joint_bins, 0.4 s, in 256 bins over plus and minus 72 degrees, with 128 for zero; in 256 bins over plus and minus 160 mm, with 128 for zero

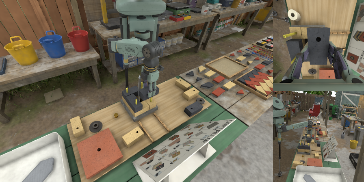R joints 45 106 -77 77 -77 106 -79, 793 -46 205, 0 0 -100, 91 41 1, 54. Torso joints 617. Base. Camera 1303 -182 715, -70 9 -70, 12 99 1

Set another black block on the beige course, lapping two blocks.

131 125 119 136 128 117 130 94 128 128 128 128
